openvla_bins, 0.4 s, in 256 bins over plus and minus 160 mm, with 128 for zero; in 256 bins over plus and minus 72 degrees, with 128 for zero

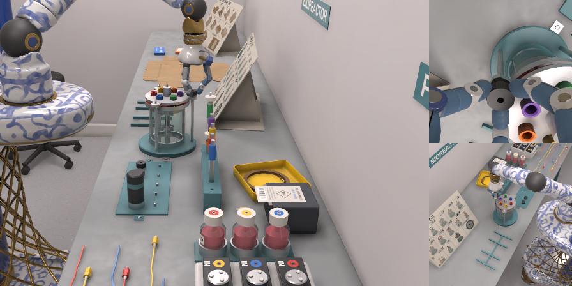R -68 -164 1524, -3 91 41, -100 -1 -7, 21, tips 0 -18 146, 16 9 146, -16 9 146. Base. Camera 668, 3 -91 -41

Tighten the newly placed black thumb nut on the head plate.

128 128 128 128 128 128 49 128 116 133 142 137 135 115 136 135 128 128 128
